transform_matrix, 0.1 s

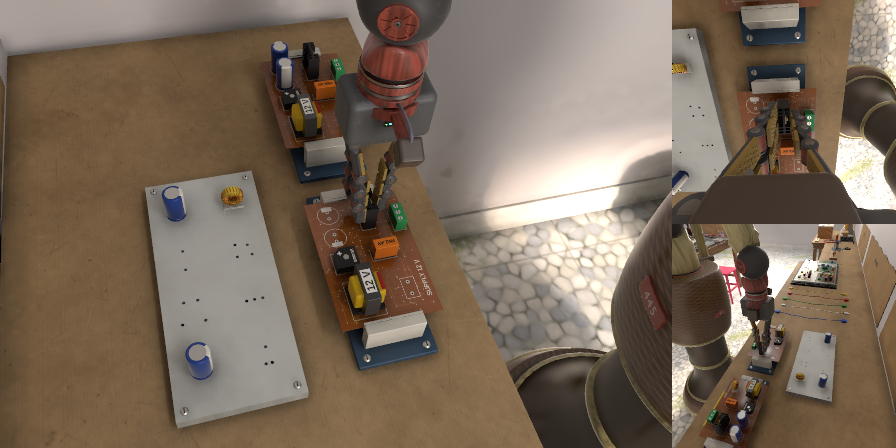R 534 -127 77, 1 0 -100, -98 -21 0, 15. Camera 638 355 676, -8 -59 -80, -100 5 7
matrix: 0.206 -0.979 0.006 0.534 -0.979 -0.206 -0.005 -0.127 0.006 -0.005 -1.000 0.077; gripper: 0.015

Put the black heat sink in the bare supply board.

matrix: 0.206 -0.979 0.006 0.534 -0.979 -0.206 -0.005 -0.127 0.007 -0.005 -1.000 0.076; gripper: 0.030
